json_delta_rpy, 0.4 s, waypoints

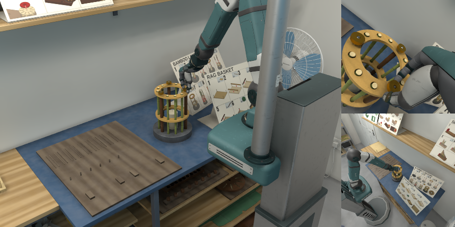R 522 -70 1097, 0 0 -100, 98 -19 0, 15, tips 18 26 125, 14 68 126, 7 45 69. Base. Camera -541 906 1764, 67 -56 -48, -65 -76 -2

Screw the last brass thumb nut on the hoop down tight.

{"arm": {"position": {"x": 0.0, "y": -0.3, "z": 0.1}, "grip": 0.07, "thumb": {"thumb_x": -18.3, "thumb_y": 6.6, "thumb_z": -0.7}, "index": {"index_x": 17.1, "index_y": -6.5, "index_z": -0.7}, "middle": {"middle_x": 0.0, "middle_y": 0.0, "middle_z": -0.4}}}
